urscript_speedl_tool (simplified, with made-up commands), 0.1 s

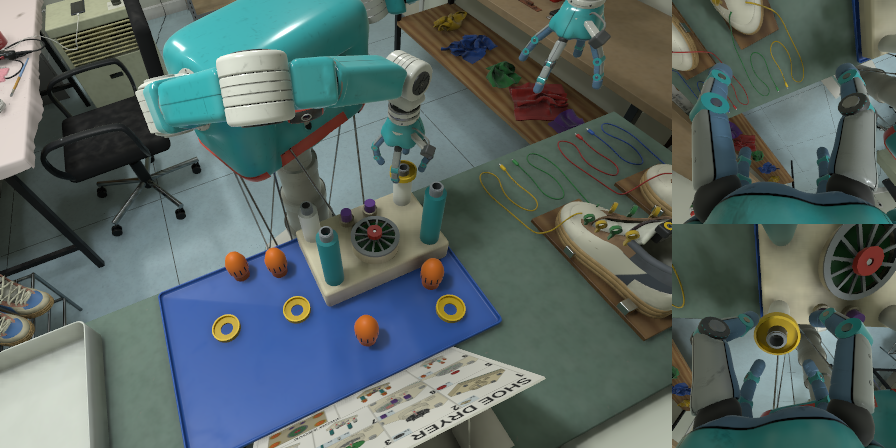R 81 639 635, 0 100 0, -94 0 33, 72, tips 0 -43 123, 43 0 123, 0 43 123, -42 0 123. L 381 486 708, -1 100 0, -72 0 -70, 126, tips 0 73 123, 73 0 123, 0 -73 123, -73 0 123. Base. Camera 1631, -7 80 60, 100 9 0

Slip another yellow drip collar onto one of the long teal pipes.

right: speedl(in_tool([0.157, 0.077, -0.155, 0.00, 0.00, 0.00]), a=5)
right: rq_move(100)
right: set_thumb([0.000, 0.000, 0.000])
right: set_index([0.000, 0.000, 0.000])
right: set_middle([0.000, 0.000, 0.000])
right: set_ring([0.000, 0.000, 0.000])
left: speedl(in_tool([0.000, 0.000, 0.000, 0.00, 0.00, 0.00]), a=5)
left: rq_move(0)
left: set_thumb([0.000, 0.000, 0.000])
left: set_index([0.000, 0.000, 0.000])
left: set_middle([0.000, 0.000, 0.000])
left: set_ring([0.000, 0.000, 0.000])
set_base([0.000, 0.000, 0.00])
